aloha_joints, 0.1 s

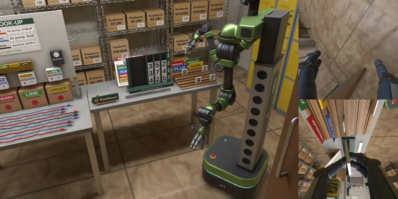R joints 5 31 126 4 -104 -139, 606 -196 1057, 32 43 -84, -85 52 -6, 1, tips 0 -9 145, 12 9 147, -12 9 147. L joints 89 -17 121 0 -107 -1, 86 562 694, 1 59 -81, -2 -81 -59, 126, tips 0 75 145, 12 -74 147, -12 -74 147. Torso joints 501. Base. Camera -478 1674 1760, 56 -66 -49, -78 -62 -6
[1.562, -0.301, 2.105, 0.003, -1.872, -0.011, 1.00, 0.000, 0.075, 0.145, 0.012, -0.074, 0.147, -0.012, -0.074, 0.147, 0.091, 0.541, 2.202, 0.072, -1.824, -2.432, 0.01, 0.000, -0.009, 0.145, 0.012, 0.009, 0.147, -0.012, 0.009, 0.147, 0.501, 0.000, 0.000, 0.000]

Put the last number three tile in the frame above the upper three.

[1.562, -0.301, 2.105, 0.003, -1.872, -0.012, 1.00, 0.000, 0.075, 0.145, 0.012, -0.074, 0.147, -0.012, -0.074, 0.147, -0.034, 0.714, 2.060, -0.044, -1.819, -2.374, 0.00, 0.000, 0.000, 0.142, 0.012, 0.001, 0.144, -0.012, 0.004, 0.145, 0.501, 0.000, 0.000, 0.000]
